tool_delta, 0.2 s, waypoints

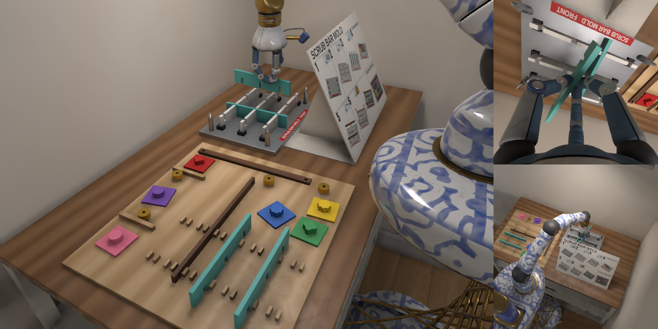R 60 386 948, 3 100 3, -62 4 -78, 3, tips 0 -13 146, 6 5 145, -5 5 145. Base. Camera 522, -1 59 81, 100 2 0

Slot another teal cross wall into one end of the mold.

R500451508500500489504t500518490i481487484m519488485 B500500500
